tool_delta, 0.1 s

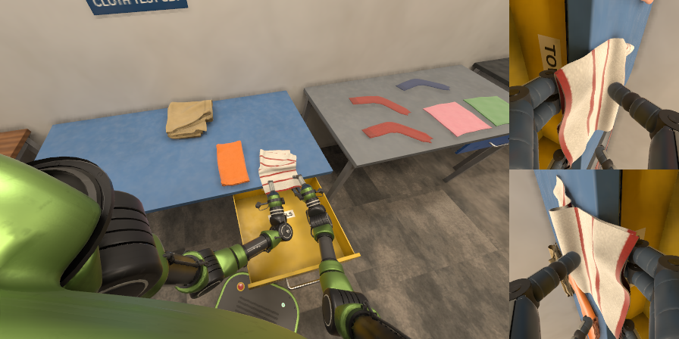R 199 816 498, -32 42 85, 10 91 -41, 28, tips 0 -22 144, 12 23 146, -12 23 146. L 74 815 468, -11 42 90, -10 -91 41, 28, tips 0 23 143, 12 -22 145, -12 -23 145. Base. Head 20 55. Camera 1633, 0 82 57, 100 0 0

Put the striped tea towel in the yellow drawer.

R500503500500500500492t500508498i500492498m500493498 L500497500501499501494t500493499i500506499m500506499 B500500500
